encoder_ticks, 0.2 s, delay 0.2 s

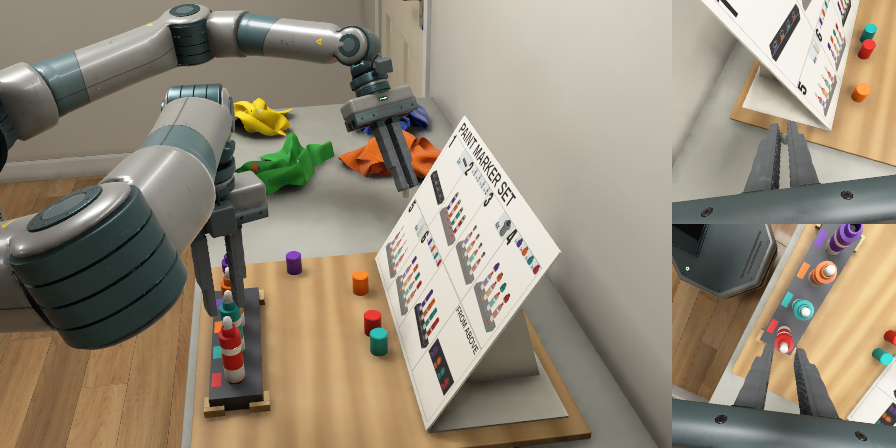R joints 117 40 -100 127 -69 84 -24, 455 -161 171, 0 0 -100, 95 31 0, 27. L joints 99 39 -99 73 -60 60 -41, 783 180 135, 23 -55 -81, -93 -37 -1, 10. Torso joints 583. Camera 496 -974 746, 12 86 -50, 99 -16 -4
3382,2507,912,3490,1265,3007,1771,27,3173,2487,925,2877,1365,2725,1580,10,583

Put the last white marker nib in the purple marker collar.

3382,2507,911,3490,1265,3008,1771,27,3227,2568,933,3123,1340,2721,1679,0,583
